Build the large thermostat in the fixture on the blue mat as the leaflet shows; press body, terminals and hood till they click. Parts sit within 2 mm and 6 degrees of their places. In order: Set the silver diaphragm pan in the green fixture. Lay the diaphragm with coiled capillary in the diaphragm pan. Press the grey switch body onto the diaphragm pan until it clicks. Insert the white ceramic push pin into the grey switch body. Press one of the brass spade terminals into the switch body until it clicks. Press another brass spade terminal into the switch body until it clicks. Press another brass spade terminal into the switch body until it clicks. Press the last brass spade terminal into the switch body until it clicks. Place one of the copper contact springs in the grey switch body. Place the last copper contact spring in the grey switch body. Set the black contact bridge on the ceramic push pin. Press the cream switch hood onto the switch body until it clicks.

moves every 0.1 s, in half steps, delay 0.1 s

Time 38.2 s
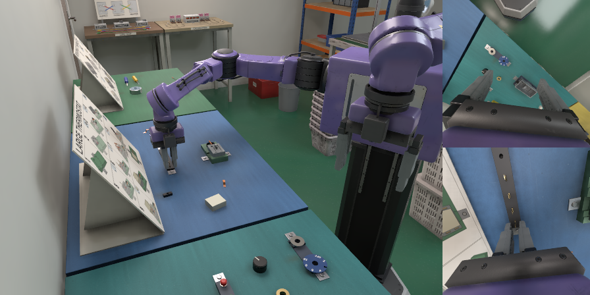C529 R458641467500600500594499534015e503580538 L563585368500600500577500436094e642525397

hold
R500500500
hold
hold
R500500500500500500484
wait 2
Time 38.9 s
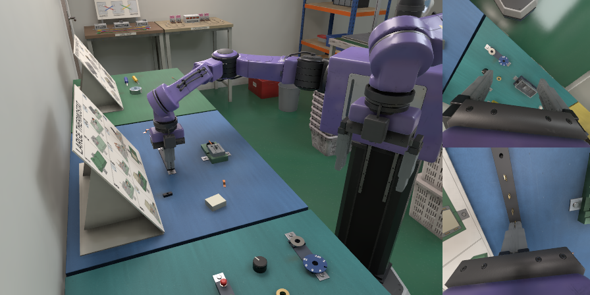C529 R458641467500600500594500534000e503580538 L563585368500600500577500436094e642525397

hold
R500494500
R500484500
R504468499500502500500
R508448501500508500500
R521442507500524500500
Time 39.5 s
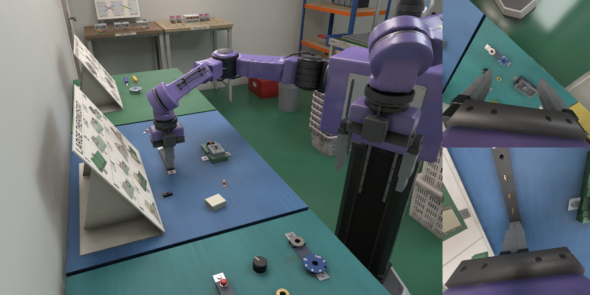C529 R458639468500600500594500534000e503580538 L563585368500600500577500436094e642525397

R541448514500548500500
R564466522500576500500
R586482529500600500500
R598494533500616500500
R605500534500624498500
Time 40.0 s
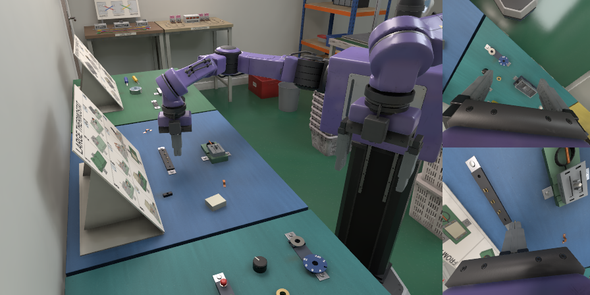C529 R466631470500600500600500501000e506579545 L563585368500600500577500436094e642525397

R607502536500626498500
R607504536500626498500
R601506535500620498500
R590508530500606498500e533514545
R570510523500582498500e526508534
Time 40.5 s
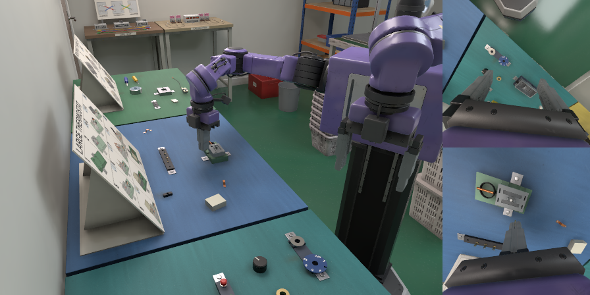C529 R486631477499600500568500427000e513583557 L563585368500600500577500436094e642525397

R547510515500554498500
R526510508502530498500
hold
hold
hold
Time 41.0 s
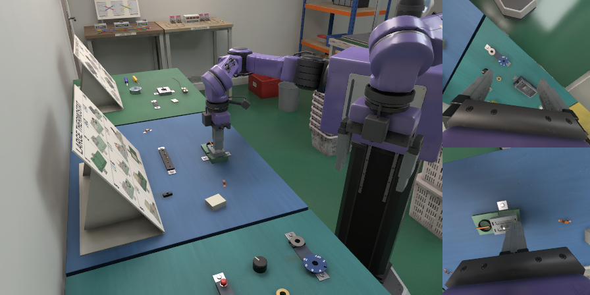C529 R496633480500600500535500406000e517584562 L563585368500600500577500436094e642525397

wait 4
R500502500
R500506500
R500508500
R500510500
hold
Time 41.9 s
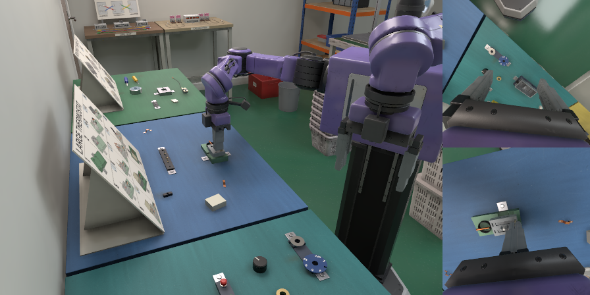C529 R496633480500600500535500406000e517584561 L563585368500600500577500436094e642525397

hold
hold
hold
hold
R500504502
R500508502
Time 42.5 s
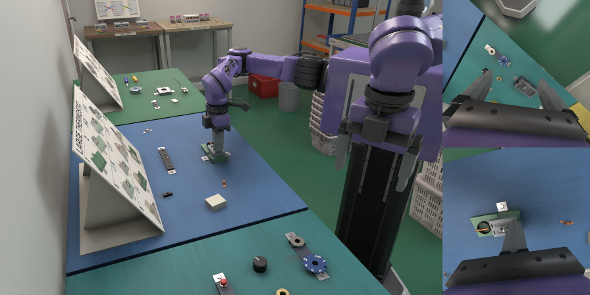C529 R496634480500600500535500406000e517584561 L563585368500600500577500436094e642525397

R501514504
R499518504
R499520504
R497526507
R497526507500500500500
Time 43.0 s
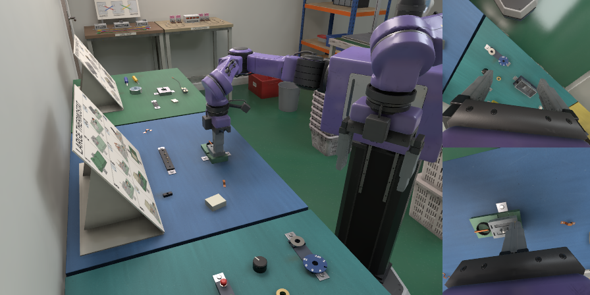C529 R496635481500600500535500406000e517584562 L563585368500600500577500436094e642525397

hold
hold
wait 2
R495530507
R495536509
R495538509
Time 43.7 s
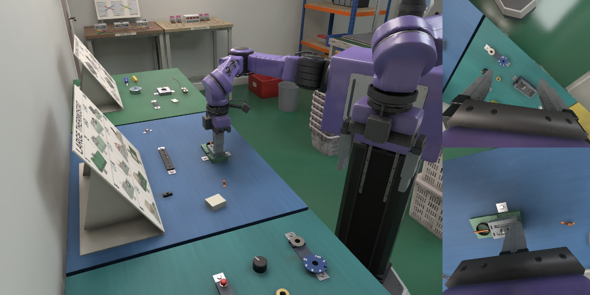C529 R496636481500600499535499406000e518584562 L564585367500600500577500436094e642525397

hold
hold
hold
R497518505
R500504498
R500498498
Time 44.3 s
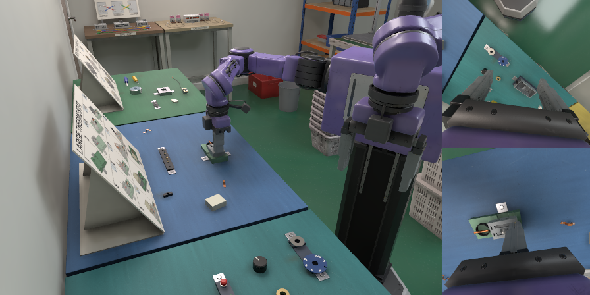C529 R496636481500600499535499406000e518584563 L564585367500600500577500436094e642525397

R500498498502500500510
R500496498500500502509
hold
hold
R500498500500500500500 L502500500
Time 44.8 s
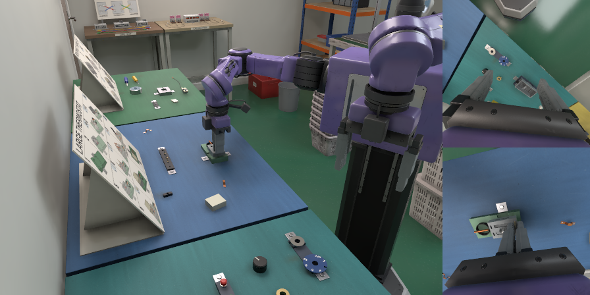C529 R496635481500600500535500406008e517584562 L563585368500600500577500436094e641525397

R500500500
L500500500
hold
hold
R500490500
R500476500
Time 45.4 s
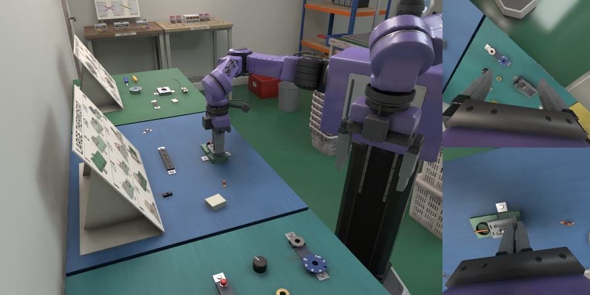C529 R496635480500600500535500406008e517584562 L563585368500600500577500436094e642525397

R498454500500498500500
R492440499500490500500
R473442496500470500500
R452458493500446500508
R425484487500418500500
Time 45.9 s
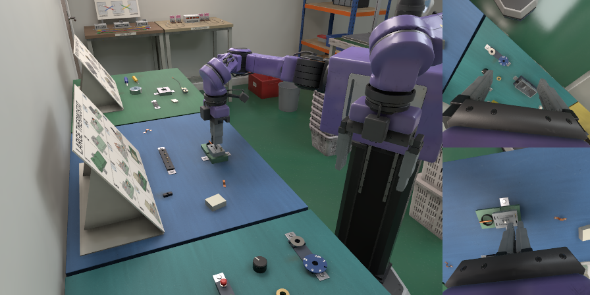C529 R494626480500600500542500409008e516584561 L563585368500600500577500436094e642525397

R406508484500396500500
R392522482500380502500
R388528481500372502500
R384530482500370502500
R386532483500372502500
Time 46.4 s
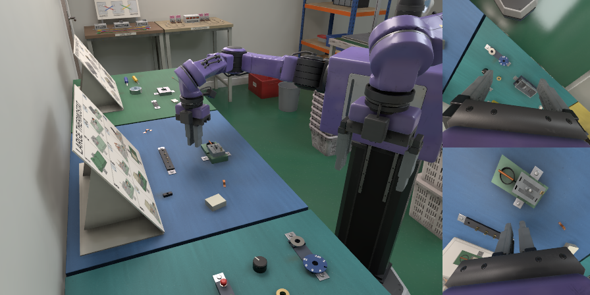C529 R475628477501600500592499460016e511581554 L563585368500600500577500436094e642525397

R396538484500382502500
R411544486498400502500
R438552490498428502500
R461554494498456502500
R482546499500478502500
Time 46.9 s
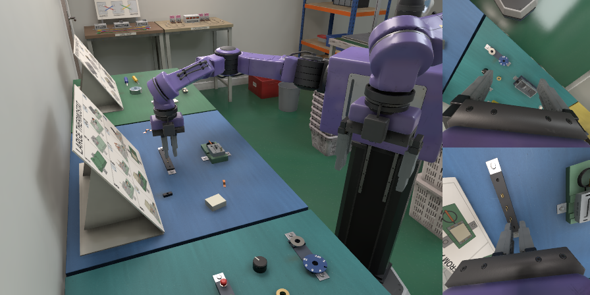C529 R458636474501600500596499528016e505579543 L563585368500600500577500436094e642525397

R492532501
R498518500
hold
hold
hold
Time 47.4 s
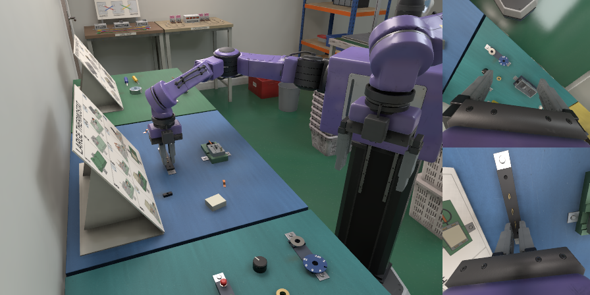C529 R456641474500600500594500534016e505580542 L563585368500600500577500436094e642525397

hold
R500500500500500500484
hold
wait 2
R500494500
R500482500
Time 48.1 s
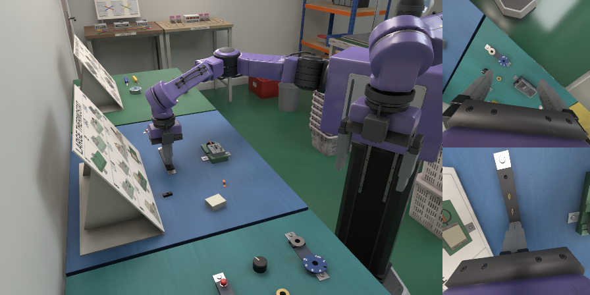C529 R456641474500600500594500534000e505580542 L563585368500600500577500436094e642525397

R508470501500510500500
R523458503500526500500
R543458505500554500500
R568464510500584500500
R585476513500608500500
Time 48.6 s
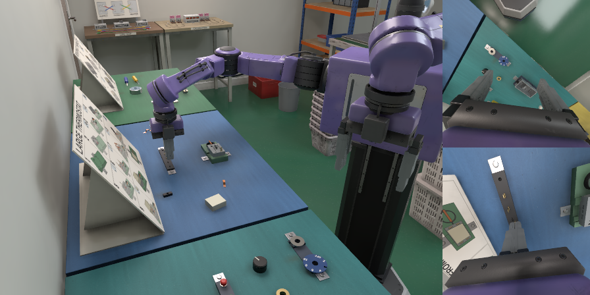C529 R459636474500600500597500524000e505579544 L563585368500600500577500436094e642525397

R597484513500622500500
R603490514500630498500
R605492514500632498500
R603494514500628498500
R597498513500620498500
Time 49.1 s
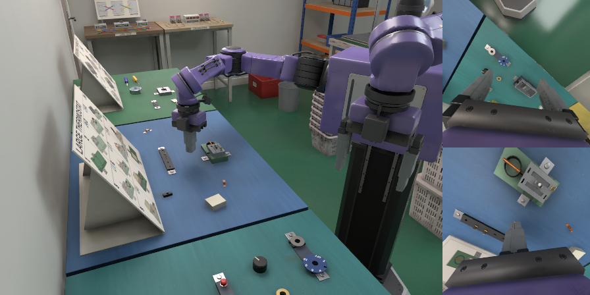C529 R476632477500600500585500448000e511581553 L563585368500600500577500436094e642525397

R581502512500600498500 L500500500
R558506507500572498500e515502520
R533506505500544498500
hold
R506504501
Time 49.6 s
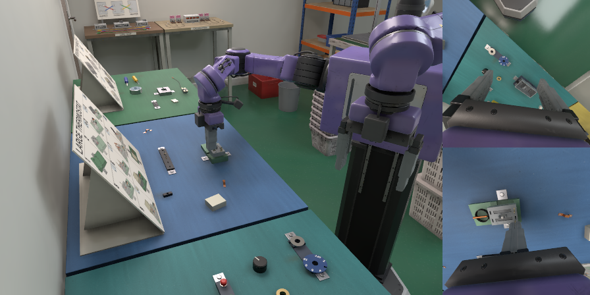C529 R491632479500600500538500407000e515583559 L563585368500600500577500436094e642524397

hold
R502500500
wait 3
R500502500
R500506502
R502510502500498500500
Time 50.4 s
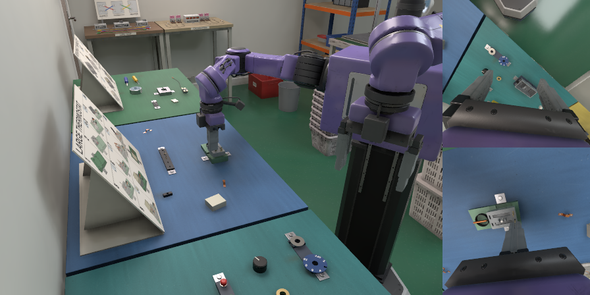C529 R492633479500600499535499406000e515583560 L563585368500600500577500436094e642524397

R502510502
hold
R500504500
hold
hold
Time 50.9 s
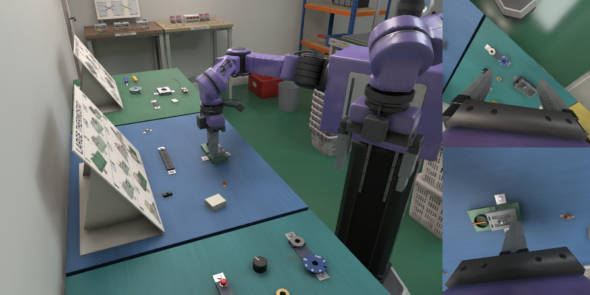C529 R492634479500600499535499407000e516584560 L563585368500600500577500436094e642524397

hold
R500504500
R500508502
R499516504
R497522507
R497526509
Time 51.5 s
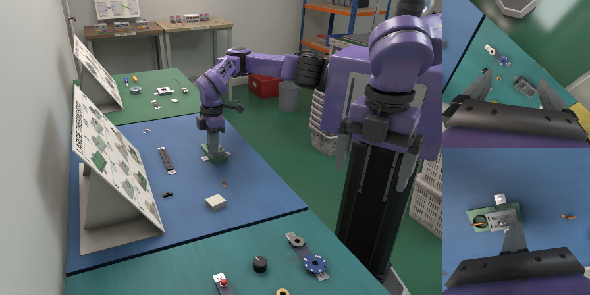C529 R492635479500600499535499406000e516584560 L563585368500600500577500436094e642524397

R496532511
R496534511
R494536511
hold
R494532511504500499500
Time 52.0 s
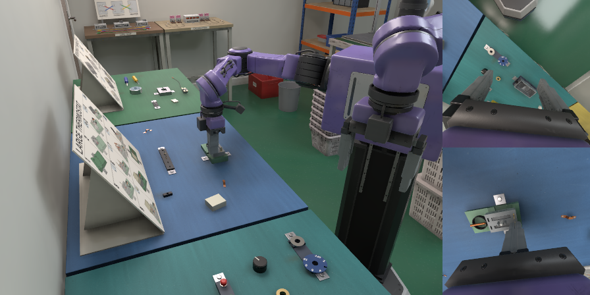C529 R492636479500600498535498406000e516584561 L564585367500600500577500436094e642524397

hold
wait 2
R497516505
R500504500
R502498500
R502498500502500500510
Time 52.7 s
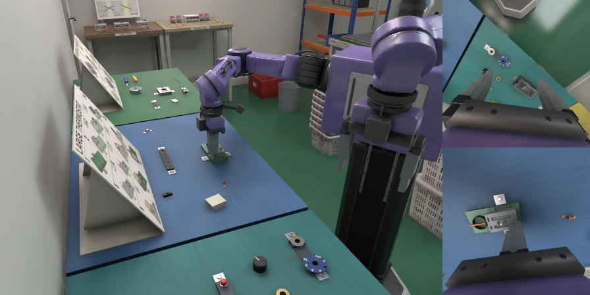C529 R492636479501600499535499406000e516584560 L563585367500600500577500436094e642524397

R502496500502500502509
R502496500
R502496498
R500498498500500500500
hold
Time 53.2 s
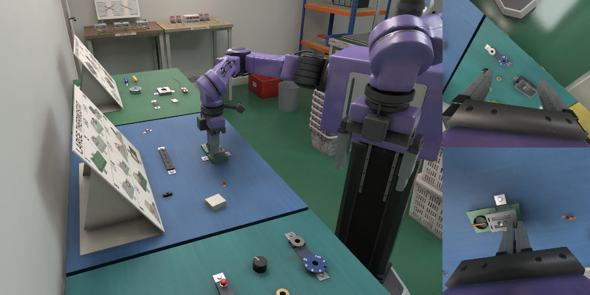C529 R492635479500600500535500406008e516584560 L563585368500600500577500436094e641524397

hold
hold
R500500502
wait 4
R500490500
R500476500
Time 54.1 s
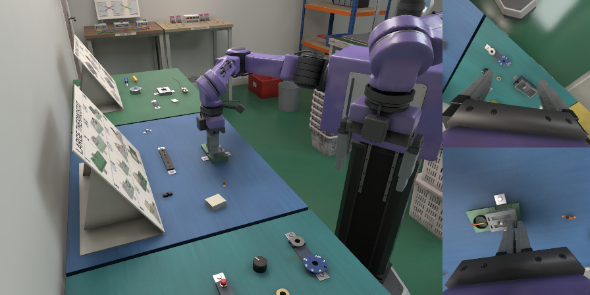C529 R492635479500600500535500406008e516584560 L563585368500600500577500436094e642524397

R498454498500496500500
R492440499500490500500
R476442500500470500500
R456458501500448500508
R430484503500418500500
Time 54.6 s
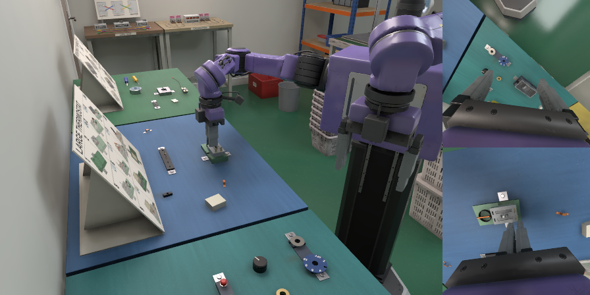C529 R491627479500600500540500408008e515583559 L563585368500600500577500436094e642524397

R410506504500394500500
R397522504500380500500
R391528505500372502500
R391530505500370502500
R391532505500372502500
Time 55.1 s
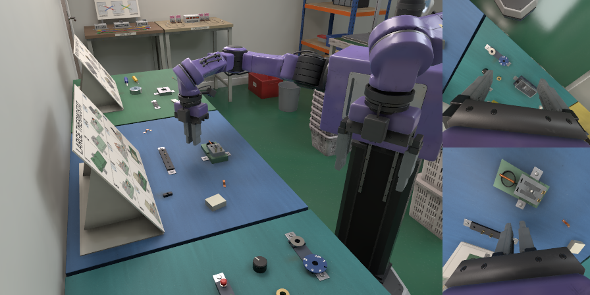C529 R474627480501600500588499452016e511580554 L563585368500600500577500436094e642524397

R402538505498384502500
R413544503498400502500
R440552503498428502500
R462554502500456502500
R482544501500478502500
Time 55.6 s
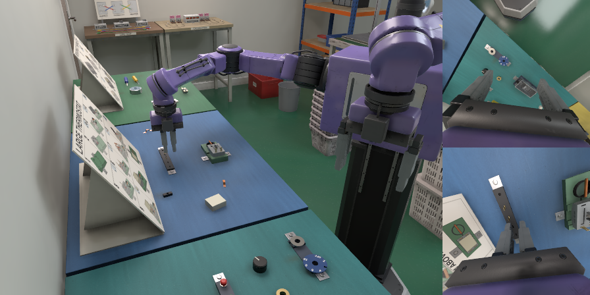C529 R456635480501600500597499525016e507578547 L563585368500600500577500436094e642524397

R492532501
R498516500
hold
hold
hold
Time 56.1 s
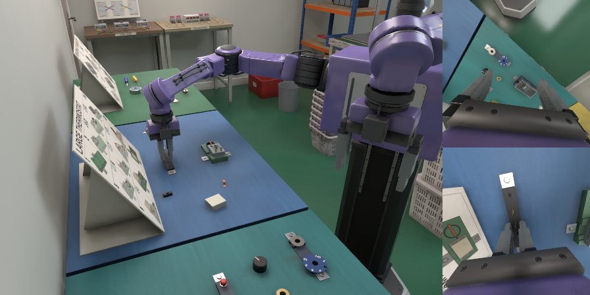C529 R454641480500600500594500534016e506579545 L563585368500600500577500436094e642524397

hold
R502502500
R502502500500500500484
hold
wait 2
R502498500
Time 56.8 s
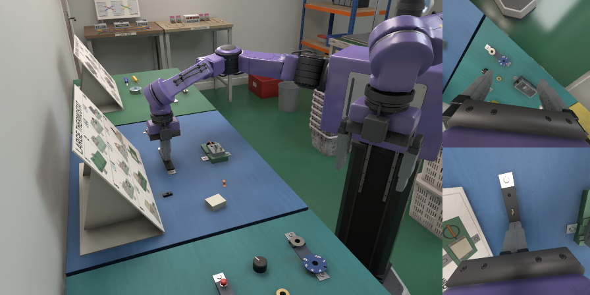C529 R454641480500600500594500534000e506579545 L563585368500600500577500436094e642524397

R502490500
R502478500500502500500
R506458501500506500500
R513442504500514500500
R532442509500536500500
R551454516500562500500
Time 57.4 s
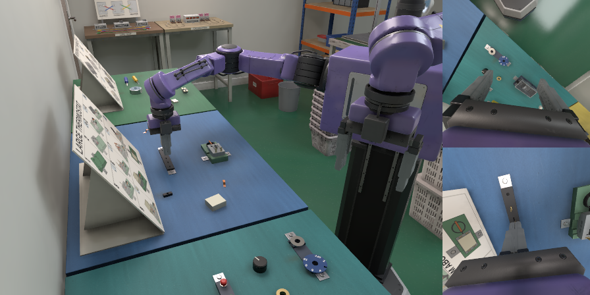C529 R455635481500600500595500530000e507578546 L563585368500600500577500436094e642524397

R574474523500588500500
R592488530500608500500
R602498533500620498500
R607502534500626498500e548532563
R607504534500626498500e552526561
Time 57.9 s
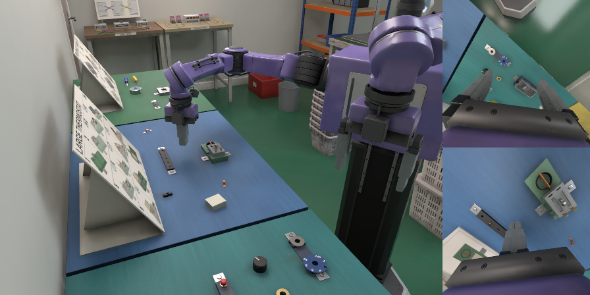C529 R470630486500600500595500469000e513582556 L563585368500600500577500436094e641524397

R605504534500624498500
R596506530500612498500
R581508526500596498500
R557510517502568498500
R534510511502542498500
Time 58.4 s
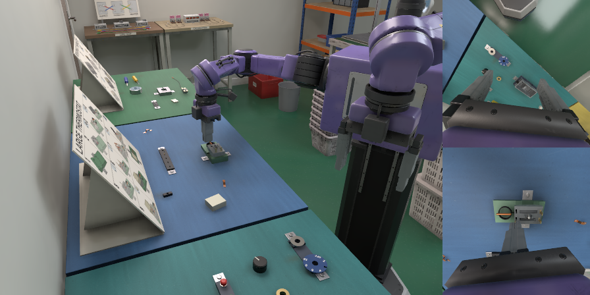C529 R488631492499600499547500412000e523586567 L563585368500600500577500436094e641524397

R517508505
hold
hold
hold
hold
hold
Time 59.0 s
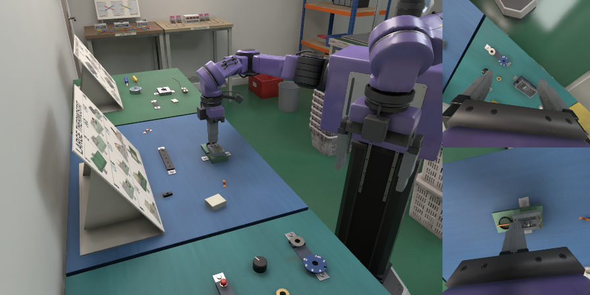C529 R492633493500600500535500407000e525587569 L563585368500600500577500436094e642524397

hold
R500502500500502500500
R502506502
R502508502
R502510502
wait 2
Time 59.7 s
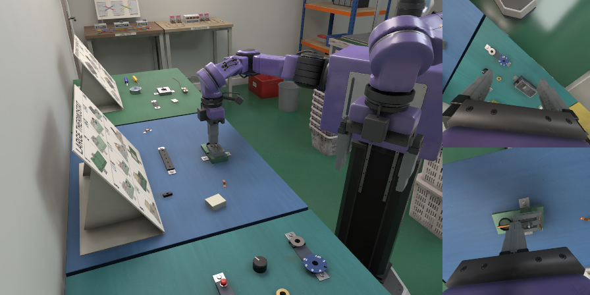C529 R492634493500600500535500406000e525587569 L563585368500600500577500436094e642524397

hold
hold
R502504498
R502510498
R501516496
R499522496
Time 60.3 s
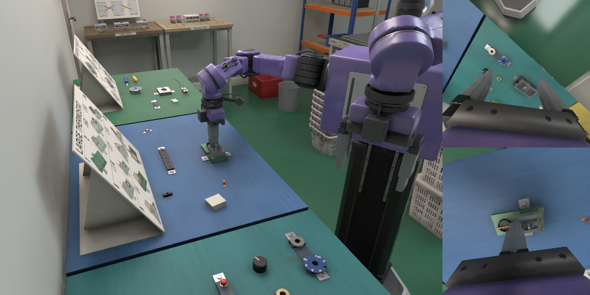C529 R492635493500600500535500406000e525587569 L563585368500600500577500436094e642524397

R499526494
R499532494
R499534494
R499536494
hold
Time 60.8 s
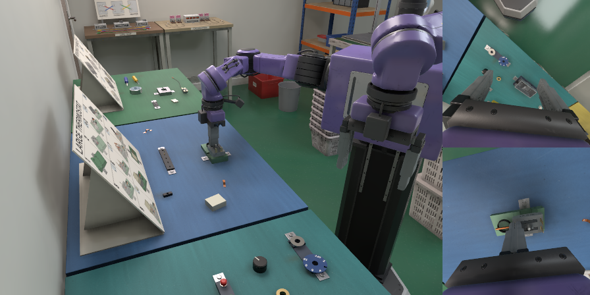C529 R492636493499600500535501406000e525587569 L564585368500600500577500436094e641524397

R499534492
L493502497
hold
hold
hold
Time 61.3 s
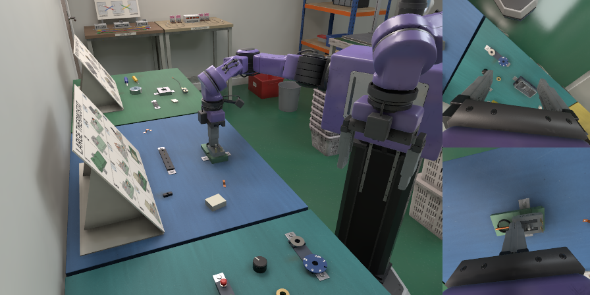C529 R492636493499600501535501406000e524587568 L564585368499600500577500436094e642524397

R500518498
R500504502
R500500502
R500498502496502501510 L494502499
R500498502496500501509
hold
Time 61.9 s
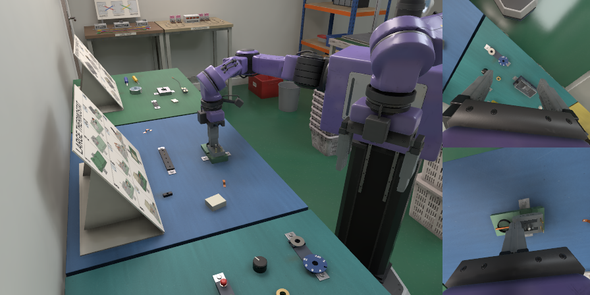C529 R492636493501600501535500406010e525587569 L563585367500600500577500436094e642524397

R500496500 L500500500
R500498500500500500500
hold
hold
hold
R500490500
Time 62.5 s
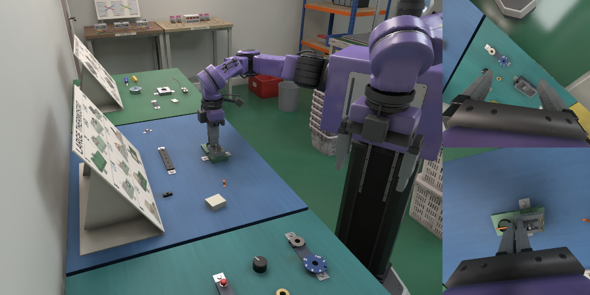C529 R492635493500600500535500406008e526587570 L563585368500600500577500436094e642524397

R500476500
R498454498500498500500
R491438497500490500500
R473442496500470500500
R452458493500446500508
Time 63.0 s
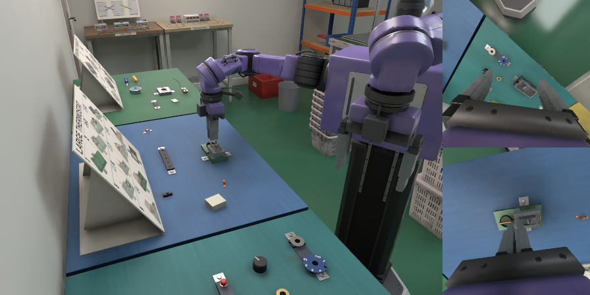C529 R491628493500600500537499407008e525587569 L563585368500600500577500436094e642524397

R425486489500418500500
R405508487500396500500
R390522485500380502500
R386528483500372502500
R384530484500370502500
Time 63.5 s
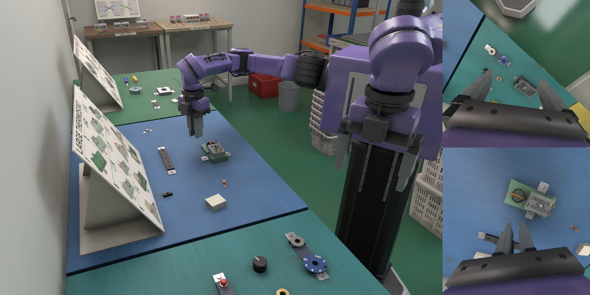C529 R475627490501600500583499444016e518584563 L563585368500600500577500436094e642524397

R386532483500372502500
R394536484500384502500
R409544488498400502500
R434550492498428502500
R459554496499454504500
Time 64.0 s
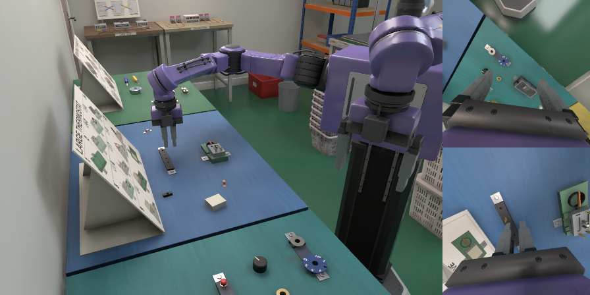C529 R455634487501600500598499520016e510580552 L563585368500600500577500436094e642524397

R482546499
R492532499
R498518500
R500508500500500500500
hold
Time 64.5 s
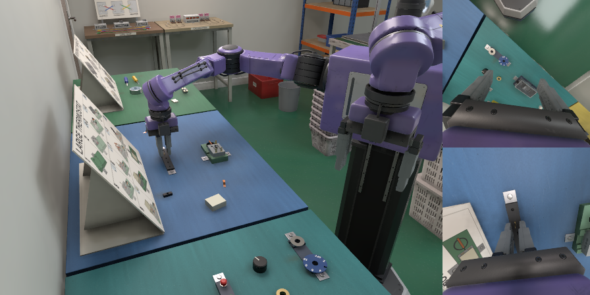C529 R451641487500600500594500534016e508579549 L563585368500600500577500436094e642524397

hold
hold
R500500498
R500500498500500500484
hold
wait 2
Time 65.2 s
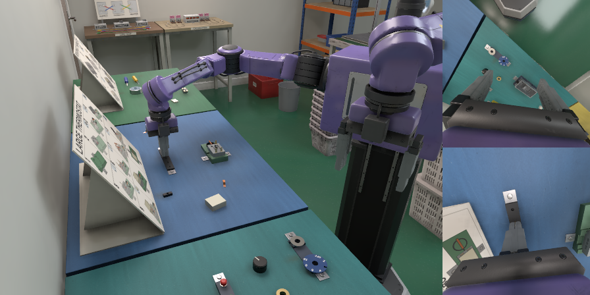C529 R451641487500600500594500534000e508579548 L563585368500600500577500436094e642524397

R502498500
R502490500
R504478499500504500500
R514464502500518500500
R533454503500538500500
R556460507500568500500
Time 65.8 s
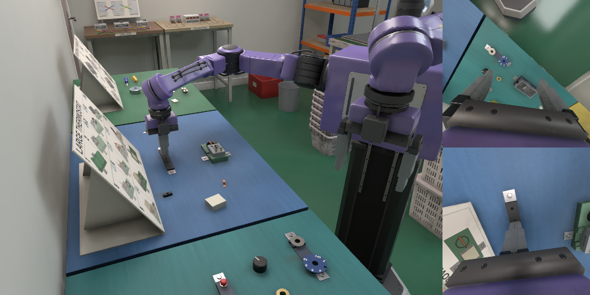C529 R452639487500600500595500532000e508579549 L563585368500600500577500436094e642524397

R578470510500596500500
R593482512500616500500
R601488513500628500500
R605490512500632498500
R605492512500632498500
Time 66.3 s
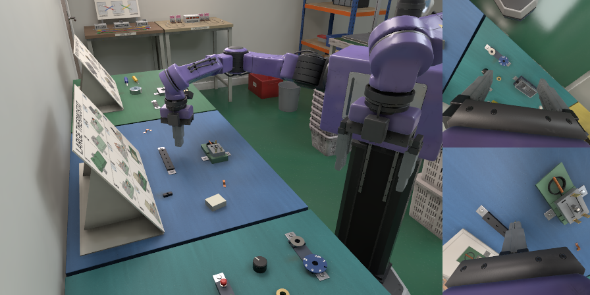C529 R466633488499600500596501472000e514583558 L563585368500600500577500436094e642524397

R601496513500624498500
R589498512500612498500e536508537
R568504510500586498500
R545506505500558498500
R525506502
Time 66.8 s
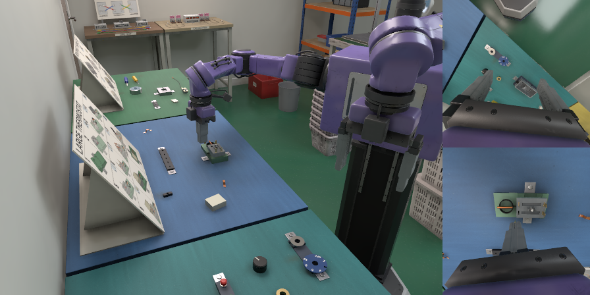C529 R484632491499600500547500412000e521586566 L563585368500600500577500436094e642524397

hold
R504502501502504498500
hold
hold
R500500500500500500500
